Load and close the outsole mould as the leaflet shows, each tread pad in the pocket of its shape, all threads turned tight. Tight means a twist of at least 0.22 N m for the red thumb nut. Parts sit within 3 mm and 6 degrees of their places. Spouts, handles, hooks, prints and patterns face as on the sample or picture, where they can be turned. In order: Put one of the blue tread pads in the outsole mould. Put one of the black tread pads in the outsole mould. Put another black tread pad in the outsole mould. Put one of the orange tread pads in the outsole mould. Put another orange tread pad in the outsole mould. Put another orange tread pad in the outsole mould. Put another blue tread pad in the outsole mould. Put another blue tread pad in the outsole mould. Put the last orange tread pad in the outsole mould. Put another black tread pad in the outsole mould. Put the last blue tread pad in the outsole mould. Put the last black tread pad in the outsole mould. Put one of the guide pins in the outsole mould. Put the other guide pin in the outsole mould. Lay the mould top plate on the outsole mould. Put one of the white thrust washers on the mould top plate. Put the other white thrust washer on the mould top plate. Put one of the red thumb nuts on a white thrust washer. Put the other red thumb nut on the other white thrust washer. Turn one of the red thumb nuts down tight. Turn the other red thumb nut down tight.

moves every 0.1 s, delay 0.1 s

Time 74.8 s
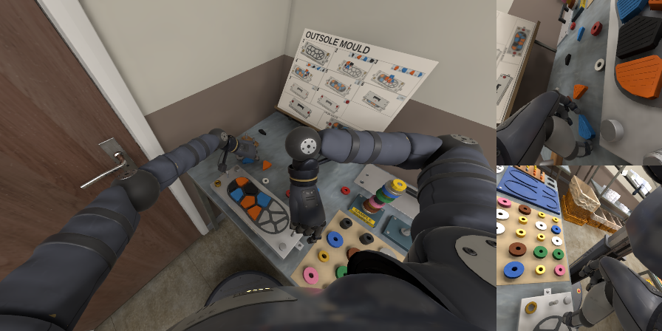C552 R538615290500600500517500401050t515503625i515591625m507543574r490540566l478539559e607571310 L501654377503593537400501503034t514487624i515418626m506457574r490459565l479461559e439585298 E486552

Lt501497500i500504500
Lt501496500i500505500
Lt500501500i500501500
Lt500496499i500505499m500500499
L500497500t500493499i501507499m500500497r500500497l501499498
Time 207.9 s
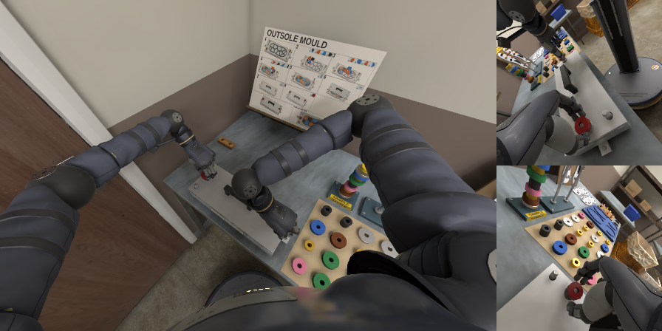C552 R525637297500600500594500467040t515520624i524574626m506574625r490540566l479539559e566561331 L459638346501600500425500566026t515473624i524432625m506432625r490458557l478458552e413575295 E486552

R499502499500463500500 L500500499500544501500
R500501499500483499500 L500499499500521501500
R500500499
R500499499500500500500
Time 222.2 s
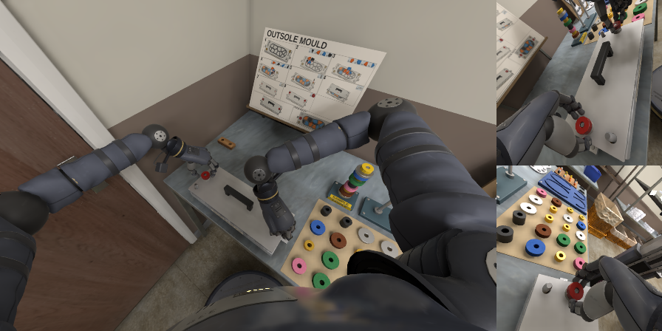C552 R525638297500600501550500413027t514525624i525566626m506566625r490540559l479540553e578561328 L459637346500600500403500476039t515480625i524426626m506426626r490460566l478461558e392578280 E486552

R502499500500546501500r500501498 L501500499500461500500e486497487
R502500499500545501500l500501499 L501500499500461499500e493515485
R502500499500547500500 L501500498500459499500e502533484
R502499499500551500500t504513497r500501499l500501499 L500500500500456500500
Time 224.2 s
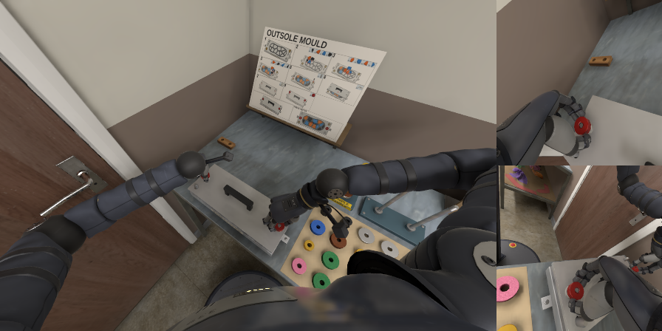C552 R526638297500600500401500484028t514525624i524568626m506568626r490543556l478542551e622560295 L459638345500600500531500405030t515476625i524431626m506431626r490460566l479461559e400596276 E486552

R500498498501491500500t501497500i500504500m500504499 L500500500500501500500t499500500i499506500m500501500
R500498499500484500500t501495500i500506500m500505500r500499502l500499501 L500500500499502500500t500497499i499503499m500503498
R500499500500471499500t501497500i500504500r500498504l500499503e488502517 L500500499499507500500t500492498i499504499m500504498r500500498l500500499
R499499500500459499500m500502500r500499503 L500500499500514500500t501487497i499505498m500506497r500500497l500500497
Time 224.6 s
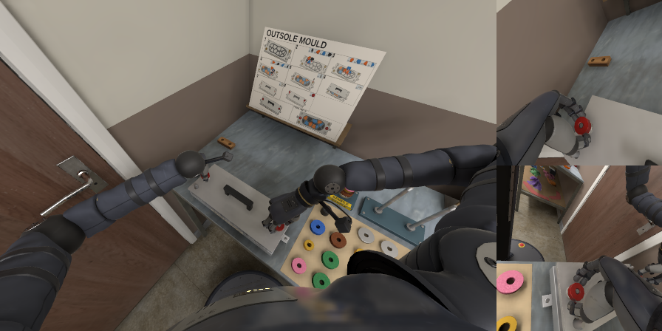C552 R526637296500600500406500467037t515521624i524573626m506573625r490542557l478541552e621560297 L459638346500600500529500404028t515475625i524432626m506432626r490460566l479461559e399596276 E486552

R499499500500452500500r500499506l501498506 L500500499500530500500i499506498m500506498
R499499500500450500500l501500503 L499500499500546500500t500489497r500500497
R499500500500452500500r500499505l500500503e463503533 L499499499500551500500r500500497l501499498e472473491
R499500500500457500500l500500502 L500499500500548499500i500507498l501499498e479469498
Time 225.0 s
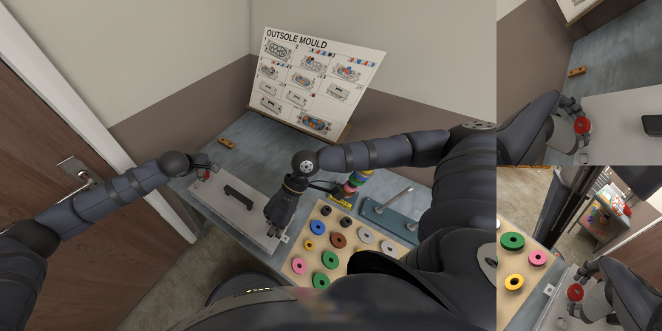C552 R526637296500600501449501414039t515520624i524574626m506574625r490541563l478540557e610562309 L459638345499600500478499402026t516473624i523432625m506432625r490460563l479461556e392591272 E486552

R500500500500461500500r500500502l500500502 L500500500500544499500m500507498r500500497l501499498e486465506
R500500500500464500500 L500499499500540499500l500500498e493462513
R500500500500467499500l501500501 L500499500500537500500i499506499r500500497l500500498e500469515
R500500500500468499500 L500499500500536500500
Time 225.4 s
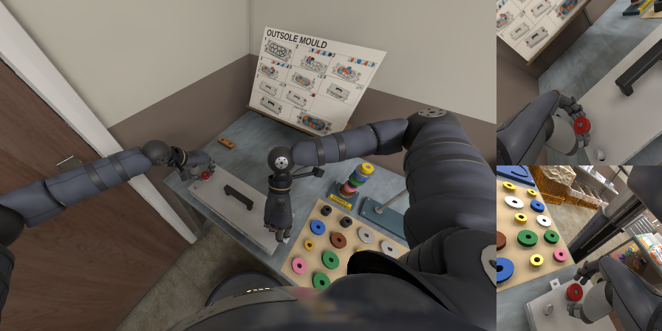C552 R525637296500600500504500400040t515520624i524574626m506574625r490541566l478540559e596563320 L459638345499600500425499434026t515474624i524433625m506432625r490460560l479460554e385577274 E486552

R500500499500466500500 L500499500500538499500m500506498r500499498l500499498
R499500499500465500500l500499501e469499513 L500499500500541499500
R499500500500462500500 L500500500500544500500
R500500500501456500500e462496512 L500500500500550500500r499499499l500499499
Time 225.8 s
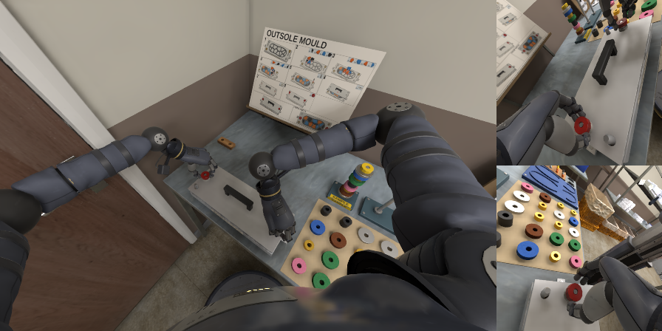C552 R525637296500600500553500415040t515520624i524574626m506574625r490541566l478539560e583563326 L459638346500600500401500485026t516474624i524433625m506433625r491459557l479459551e390576280 E486552

R500500499501451499500 L500500500500555500500
R500500499500450499500 L501500500500558500500
R500500500500449499500e464494506 L501500500500558501500r500498499e558489532
R500502499500449500500 L501500499501558501500
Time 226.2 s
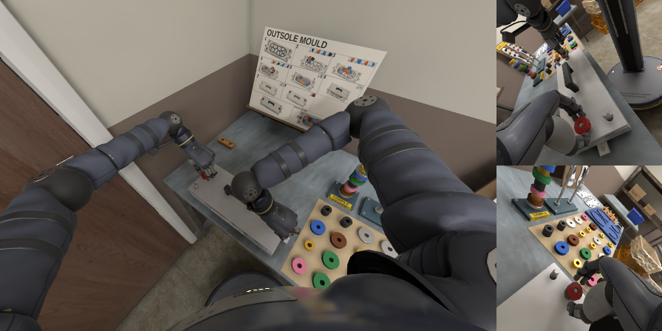C552 R525637296500600500596500471040t515520624i524574626m506574625r490541566l478539560e567561330 L459638346501600500421501561026t516474624i524433625m506433625r490458556l478458551e409576292 E486552

R500502499500456500500 L501499499501551501500
R500501499500475500500 L500499499500530501500
R500500499500492500500
L500500500500502501500
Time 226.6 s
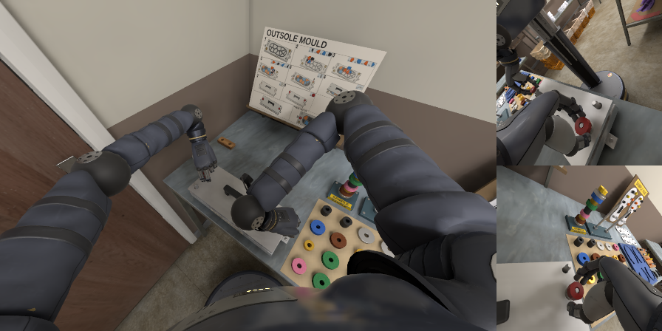C552 R525638296500600500597500523040t515520624i524574626m506574625r490541566l478539560e556559332 L459638346501600500467501595026t516475624i524434625m506434625r490457556l478458551e427573300 E486552

hold
hold
Rt500505500i500493500m500495500 L500499500t499492498i500503499m500502499
Lt500498500i500501500m500501500
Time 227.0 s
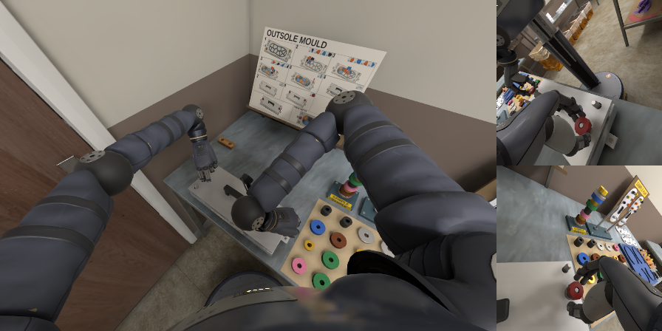C552 R525638296500600500597500523039t515520624i524574626m506574625r490541566l478539560e556559332 L459638346500600500468500595026t516475624i524433625m506434625r490457556l478458551e428573301 E486552

R500500499500501500500t500505500i500493500m500495500 L500499499500499500500t500501500i500499500m500499500
Rt500504500i499493499m500495500 L500499499500498500500t500503500i500498500m500498500
R500500500500501500500t500504500i499498499m500495500 L500498500500494500500t500503500i500496500m500496500
R500500500500502500500t500499500m500495500 L499498500500487500500t500504500i500494500m500494500r500501501l500500501
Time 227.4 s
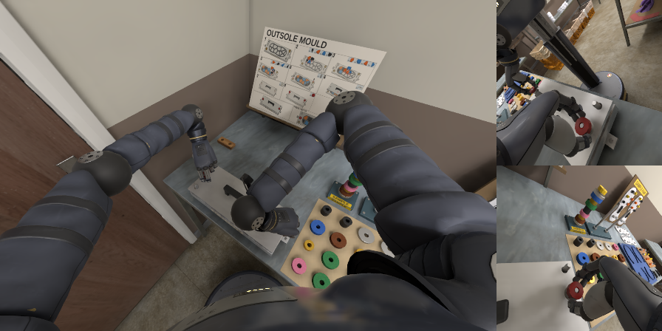C552 R525638296500600500598500522028t515525625i524568626m506568625r490541566l478539560e556559332 L459638346500600500466500594030t517478624i524432625m506432625r490457556l478458551e427573300 E486552

R500500500500508500500t500504499i499496499m500499499l501500499 L499499500500474500500t499503500r500502504l500502504e474501492
R499500499500517500500t501509498i499493499m500498498r500500497l501500497 L499500500500463500500t499501500r500501503l500501503
R499500500500534500500i500494499 L498499499500458500500t499500500r500502506l500501504
R500500500500549500500m500497499r500500497e529504497 L499499499500456500500r500501504
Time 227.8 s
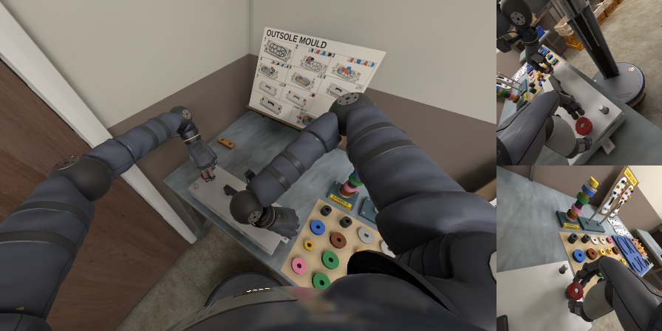C552 R525638296500600500600500503027t515525624i524568626m506567625r490540564l479539558e558560332 L459637346500600500430500572039t516480624i524426625m506427625r490458559l478459554e418574297 E486552

R500500500500556500500r500500497l501501497 L500500499500456500500r500500504l501502504e456504475
R501500500500557500500t502509498i499494499m500496499 L500500499501456499500r500500503l501502503
R501500500500557501500t502508498m500497499r500500497 L500500499501456499500l501501503
R501500500500557501500t503509498r500501497l500500498e549502484 L500499499500456499500r500500502
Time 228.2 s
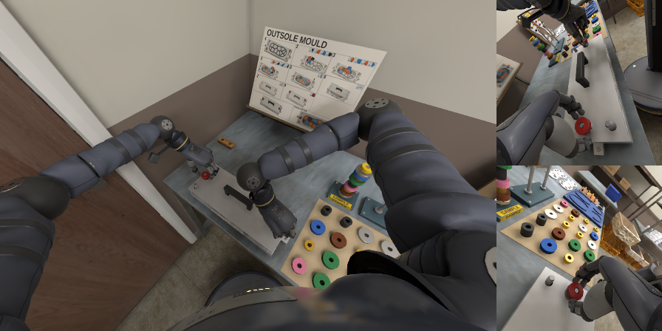C552 R525638296500600500570500428027t514525624i525567626m506566625r490540561l479540555e573562329 L459637346500600500401500515039t516480624i524426625m506427625r490459564l479461558e399576287 E486552

R501500500500556501500t503511498m500497499l500500498 L501499499500457500500r500500502
R502500500500555500500t503513497i499494498m500496499r500501497l500500498 L501500499500458500500l500500501e478487483
R502500500500552500500l500501498 L500500499500460500500
R502500499500549501500t504513497r500501498 L501500499500463499500e489500488
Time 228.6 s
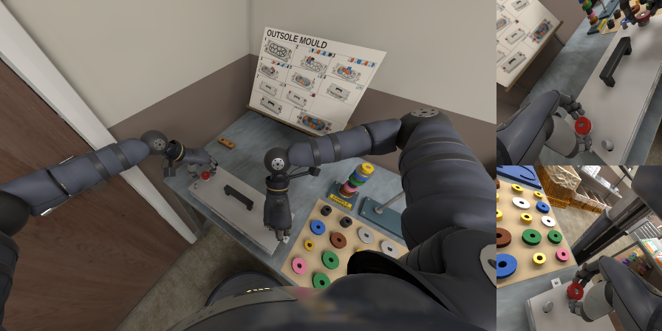C552 R525638297501600500494500400027t513525624i524566626m506566625r490541558l479540553e594564321 L459638345499600500411499454039t516480624i524426625m506427625r490459566l479461559e388574278 E486552

R502500499501550501500 L502500499500463499500e496524486
R502500498501553500500 L501500499500459500500e503537486
R502500498501552500500t505512497r500501499l500501499 L499500501501458500500
R502500498500548501500 L500500501501462500500
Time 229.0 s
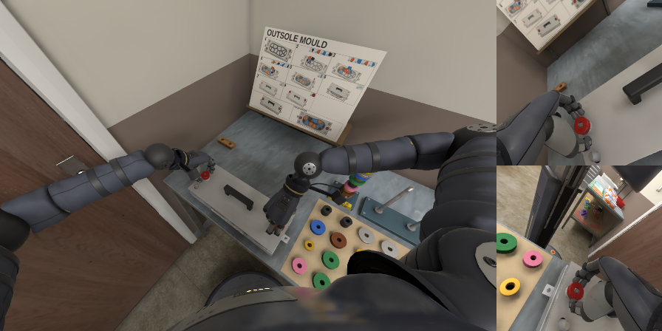C552 R525638297501600500433501425027t514525624i524566625m506567625r490542557l478541552e612563307 L459637345500600499444499417039t516480624i524426625m506427625r490459566l479461560e386580273 E486552

R502500498500543501500 L501501501500467500500
R501499497500528501500 L500502501500478501500
L500501500500491501500
R500500497501501500500 L499500500500498500500
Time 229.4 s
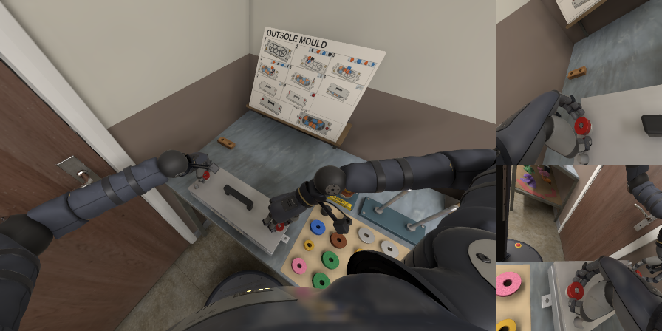C552 R525638297500600500402500478026t515526624i525567625m506568625r490543556l478542551e622562295 L459638345500600500488500401039t516480624i524426625m506427625r490459566l479461560e390588273 E486552

Rt503510498i498492498m500494497 L500500500
hold
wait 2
Rt502507499i499496499m500496499 Lt499495500i500505500m500505500
Rt500501500i500499500m500499500
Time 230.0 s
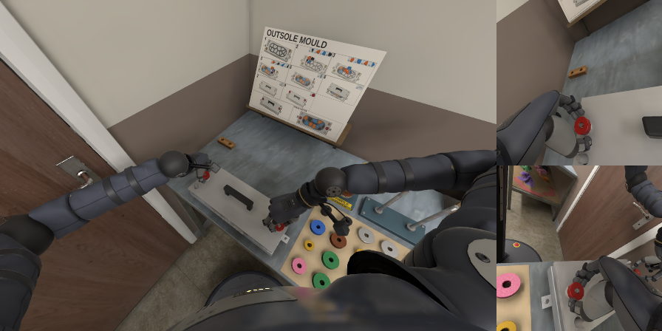C552 R526638297500600500402500479026t515526624i524567625m506567625r490543556l478542551e622562295 L459638345500600500489500401038t515480624i524426625m506427625r490459566l479461560e390588273 E486552

R501499498t500499500i500501500m500501500 L500500499500501500500t500495500i500505500m500505500
R501499498500497500500t500498500i500503500m500503500 Lt500495500i500506500m500505500
R500498499500491500500t500496500i500504500m500504500e495497507 Lt500496500i500506500m500501500
R500498500501483500500t500496500i500504500m500504500 L500500499500502500500t500499500i500501500
